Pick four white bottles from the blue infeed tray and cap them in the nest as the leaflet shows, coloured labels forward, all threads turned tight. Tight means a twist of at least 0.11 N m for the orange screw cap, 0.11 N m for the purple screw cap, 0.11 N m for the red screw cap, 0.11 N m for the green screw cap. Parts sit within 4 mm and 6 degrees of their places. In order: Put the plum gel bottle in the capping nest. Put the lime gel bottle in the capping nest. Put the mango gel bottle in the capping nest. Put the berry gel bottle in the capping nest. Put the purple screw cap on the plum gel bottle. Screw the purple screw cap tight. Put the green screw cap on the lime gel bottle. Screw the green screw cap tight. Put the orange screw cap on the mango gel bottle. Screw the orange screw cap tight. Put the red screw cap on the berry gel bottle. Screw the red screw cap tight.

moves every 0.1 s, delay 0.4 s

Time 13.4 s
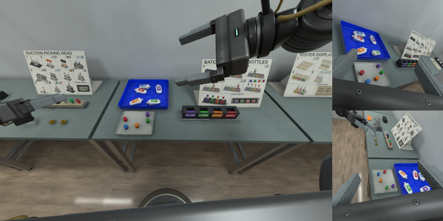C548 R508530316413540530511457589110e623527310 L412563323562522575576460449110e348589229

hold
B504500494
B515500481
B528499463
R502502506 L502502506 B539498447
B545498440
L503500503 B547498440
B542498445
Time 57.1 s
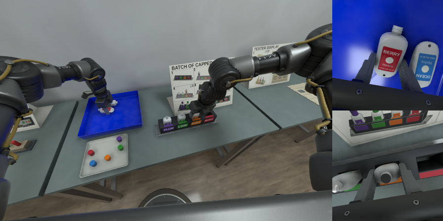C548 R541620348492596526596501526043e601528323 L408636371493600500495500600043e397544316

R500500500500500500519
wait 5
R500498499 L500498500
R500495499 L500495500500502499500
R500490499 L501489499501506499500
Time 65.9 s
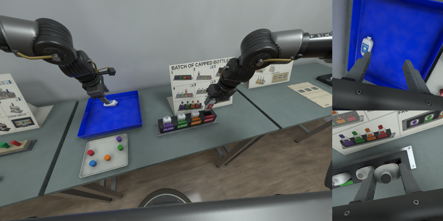C548 R560603353492596526597502525043e617518310 L427594357498594534526533409062e385507295

hold
R499502500
R500506500
R500512499
R500518499
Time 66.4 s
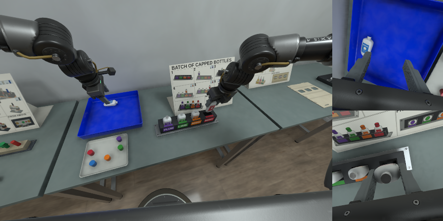C548 R561605353493596526596500526043e617519310 L427594357498594534526533409062e385507295

R500521500500501500500
R500521500
R500519500
R500516500
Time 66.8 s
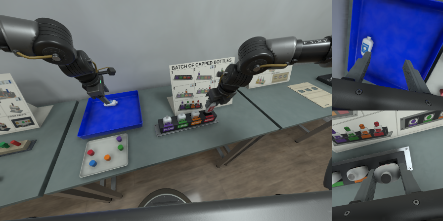C548 R561608353493596526597500526043e617522312 L427594357498594534526533409062e386507295

R500511500
R500507499
R500503499
hold
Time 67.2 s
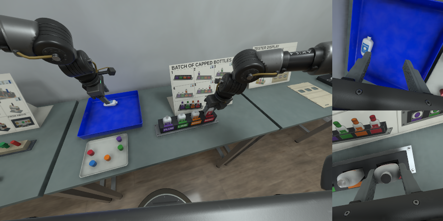C548 R561617353493596526597500525043e617527314 L427594357498594534526533409062e386507295

R500500500
hold
hold
R500500500500500500519
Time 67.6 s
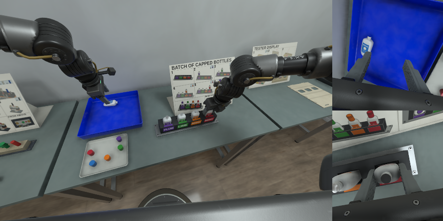C548 R561620353493596526597500525043e617528314 L427594357498594534526533409062e386507295

hold
hold
hold
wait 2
R500497499
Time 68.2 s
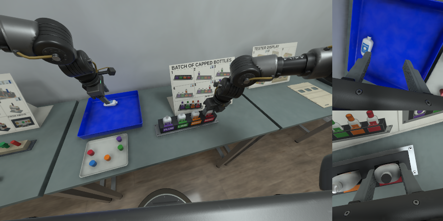C548 R561620353493596526597500525059e617529315 L427594357498594534526533409062e386507295

R500493499
R501485498500500499500
R503474497e501480492
R509465495501500498500e505474486
R518460492503501496500
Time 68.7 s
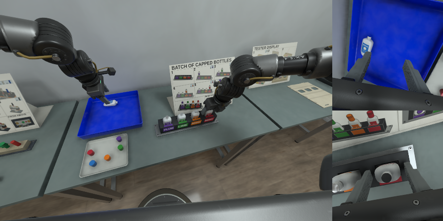C548 R561619353493596526597500525062e617528314 L427594357498594534526533409062e386507295

R527461491504502495500
R533467490504502495500
R531478491503501496500
R524487494503501497500
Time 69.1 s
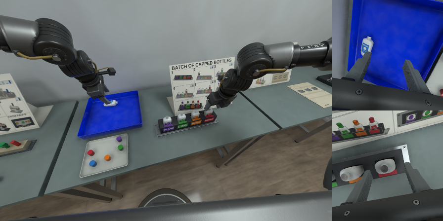C548 R566603351497596529597495525062e620519309 L427594357498594534526533409062e386507295

R515494497
R506498498500501498500
hold
hold
